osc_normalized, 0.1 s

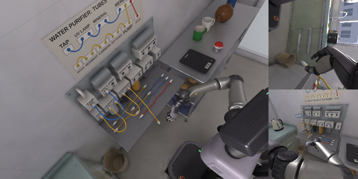R 385 -52 805, 49 35 -80, -54 84 4, 16, tips 12 19 105, 12 60 106, 6 37 62, -8 34 55. Base. Camera 211 270 1786, 43 -31 -85, -75 -65 -15

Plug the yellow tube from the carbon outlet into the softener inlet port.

[0.040, 0.036, -0.055, 0.036, 0.086, -0.046, 0.62, 0.000, 0.000, 0.000, 0.000, 0.000, 0.000, 0.000, 0.000, 0.000, 0.000, 0.000, 0.000, 0.000, 0.000, 0.000]
